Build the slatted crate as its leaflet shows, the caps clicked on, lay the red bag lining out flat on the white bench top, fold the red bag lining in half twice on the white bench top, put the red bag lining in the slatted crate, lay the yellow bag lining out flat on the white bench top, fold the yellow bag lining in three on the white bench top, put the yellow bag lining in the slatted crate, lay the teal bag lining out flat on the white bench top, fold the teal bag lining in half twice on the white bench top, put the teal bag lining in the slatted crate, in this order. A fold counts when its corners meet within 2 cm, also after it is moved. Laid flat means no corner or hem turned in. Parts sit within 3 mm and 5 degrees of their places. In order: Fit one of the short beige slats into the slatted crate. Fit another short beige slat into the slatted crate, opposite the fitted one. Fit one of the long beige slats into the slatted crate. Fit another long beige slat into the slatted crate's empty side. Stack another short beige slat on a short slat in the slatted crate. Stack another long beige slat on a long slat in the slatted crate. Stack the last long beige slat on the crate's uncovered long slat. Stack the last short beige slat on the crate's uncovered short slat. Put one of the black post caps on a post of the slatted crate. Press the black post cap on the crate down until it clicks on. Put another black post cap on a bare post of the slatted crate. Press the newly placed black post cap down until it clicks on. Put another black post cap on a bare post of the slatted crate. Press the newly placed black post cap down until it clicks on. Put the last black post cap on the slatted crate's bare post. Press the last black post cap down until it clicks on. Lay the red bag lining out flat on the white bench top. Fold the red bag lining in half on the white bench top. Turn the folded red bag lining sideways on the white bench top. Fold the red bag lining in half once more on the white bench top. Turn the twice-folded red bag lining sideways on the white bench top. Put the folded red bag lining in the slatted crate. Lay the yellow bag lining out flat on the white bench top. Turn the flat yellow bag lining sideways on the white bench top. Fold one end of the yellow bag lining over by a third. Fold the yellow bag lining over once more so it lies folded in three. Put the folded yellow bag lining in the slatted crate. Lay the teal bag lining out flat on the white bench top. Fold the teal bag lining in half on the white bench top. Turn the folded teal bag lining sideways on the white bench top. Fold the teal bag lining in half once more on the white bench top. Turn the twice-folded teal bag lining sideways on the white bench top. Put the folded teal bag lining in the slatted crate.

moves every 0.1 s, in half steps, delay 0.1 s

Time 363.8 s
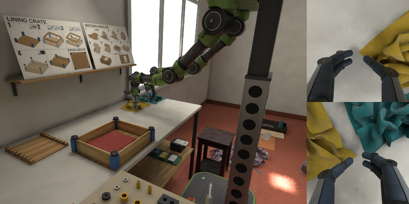C517 R498621658510599507578488561021t500480645i512518646m488518646e581547622 L467622609501599488486512598025t500522645i512480646m488480646e532547540

hold
R503504499 L503504499
R503510499 L503510499
R503522497 L503522497
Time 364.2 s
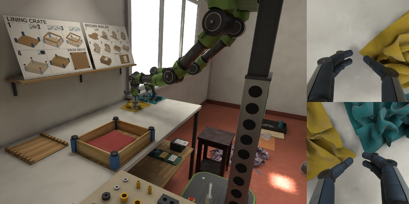C517 R498621658510599507578488561021t500480645i512518646m488518646e581547622 L468622609501599488486512598025t500522645i512480646m488480646e532548540

R503532497 L503530497
R504538495 L503534497
R501534496 L506534496
R503526497 L506526496
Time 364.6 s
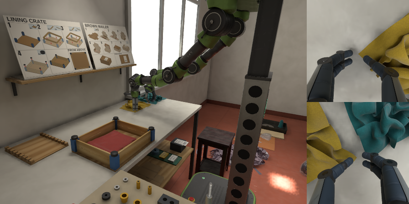C517 R499626658510599507578488561021t500480645i512518646m488518646e580546623 L468626609501599488486512598025t500522645i512480646m488480646e531547541

R503516497 L503516497
R503508497 L503506499
hold
hold
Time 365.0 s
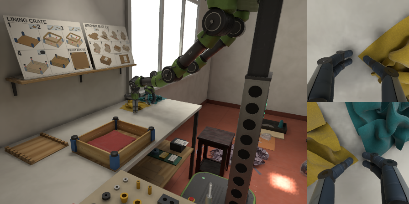C517 R499630658509599507578488561021t500481645i512518646m488518646e579544623 L468629609501599488486512598024t500521645i512480646m488480646e530546541

hold
R508502496 L504502489
R515502492t500500501 L506502477t500501501
R527504484 L509504455
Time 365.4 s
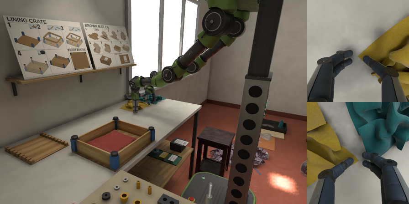C517 R499630657509599507578488561020t500481645i512518646m488518646e579544623 L468630609501599488486512598024t500521645i512480646m488480646e530546541

R540504476 L514504435
R549504468 L518504415
R556504464t500498501 L521504401
R560504461 L521504395
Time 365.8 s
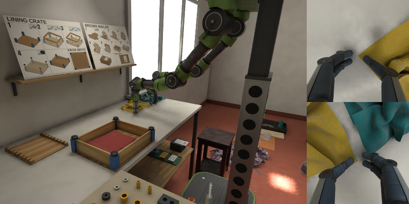C517 R504630654509599507579488561019t500483645i512518646m488518646e585551620 L470629599501599489486511598024t500521645i512480646m488480646e535553534

R562504462t500497501 L521504393
R563504462 L521504393
R563504462 L522504391
R564504461t500497501 L522504391
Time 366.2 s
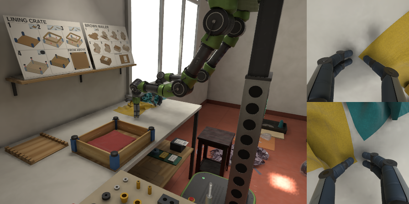C517 R513630648509599507579489561019t500482645i512518646m488518646e596559613 L472629582501599489486511598024t500521646i512480646m488480646e543561522

R564504461 L523504394
R566504461 L525504395
R568504462 L532504399
R574506462 L544504407
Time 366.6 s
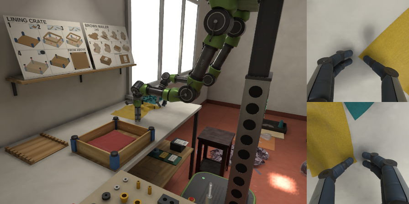C517 R523630642509599507579489561020t500481646i512518646m488518646e606565607 L476629565501599489486511598024t500521646i512480646m488480646e552566512

R582506463 L557504418
R592506466 L571504429
R600506466 L581504437
R605506472 L588504441
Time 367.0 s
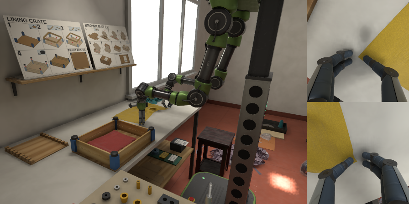C517 R536630637508599508579489561020t500481645i512518646m488518646e618569601 L484629553501599489486511598024t500521646i512480646m488480646e562569504

R608506475 L589504444
R608506480t500498501 L588504445499500497500
R609506484 L586504447
R608506486 L586504447
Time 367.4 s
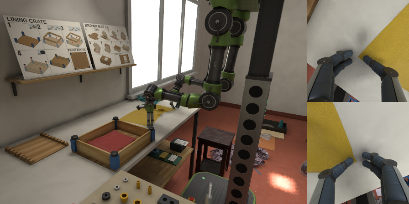C517 R554630633508599507579489561021t500481646i512518646m488518646e635571591 L499630543501599489486511598024t500521645i512480646m488480646e580571496

R609506489 L586504447
R609506489 L586504447
R609506489 L585504449
R602506492 L577504452
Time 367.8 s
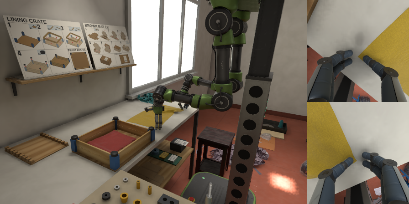C517 R569630631508599507579489561021t500480646i512518646m488518646e643570584 L511630536501599489486511598024t500521645i512480646m488480646e590570491

R590506497 L569504460
R570506500 L550504471
R547506503 L532504479
R528506503 L518504489
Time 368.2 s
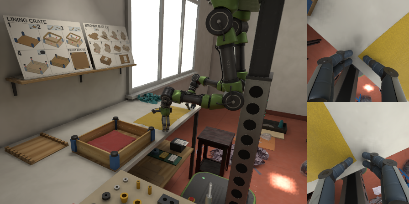C517 R582630631508599507579489561021t500480646i512518646m488518646e650568575 L521630530501599489486511598024t500521645i512480646m488480646e602567487

Rt500499500
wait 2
Rt500500501 L503504497t500502501
hold
R503502499 L503500499
R503494499t500500501 L504492499
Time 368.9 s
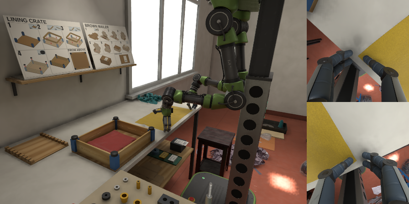C517 R585630631509599507579489561021t500480646i512518646m488518646e651568574 L522630529501599489486511598024t500521646i512480646m488480646e604566487

R501476498501498498500 L504472501
R497452495501496498500 L504444501
R491434489498488499500t500501499 L500414500t500499499
R479430480497476503500 L497392495
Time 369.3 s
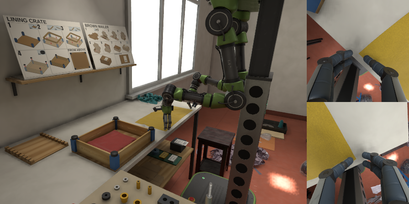C517 R584624631509599507577488563021t500480646i512518646m488518646e651568574 L523622529501599488486512598025t500522646i512480646m488480646e604566486

R466442469494460504500t500498499i500502500m500502500 L489388482498502499500
R451462458491444508500t500498500 L475402462496504501500
R441482450489432507500 L456430436494506500500
R438494447490426509500 L439458414491508501500
